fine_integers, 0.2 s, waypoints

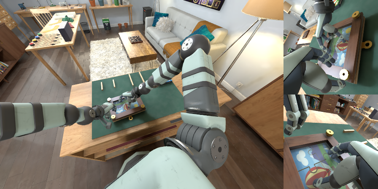R 468 -138 46, -12 42 -90, 95 32 3, 60, tips 13 3 104, 20 76 105, 6 76 105, -8 34 55. L 415 -35 95, 0 -1 -100, -64 76 -1, 42, tips 12 -12 104, 20 -66 105, 5 -66 105, -8 -34 55. Base. Head -34 52. Camera 113 -42 600, 51 -34 -79, -56 -83 0
46830,-13782,4604,-15973,-22515,-4013,6036,1255,290,10447,2041,7562,10519,575,7609,10522,-850,3380,5536,41507,-3483,9508,10785,-29505,161,4171,1246,-1211,10439,1971,-6649,10536,529,-6634,10532,-797,-3396,5539,0,0,0,-5885,9110

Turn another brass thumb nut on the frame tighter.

46486,-13997,3650,-16008,-22331,-3569,5866,1255,302,10449,2038,7582,10518,274,7249,10618,-854,3432,5531,41687,-3481,9142,10741,-29508,139,4171,1260,-1273,10439,1969,-6669,10538,526,-6638,10530,-793,-3393,5494,5,-3,0,-5881,9110
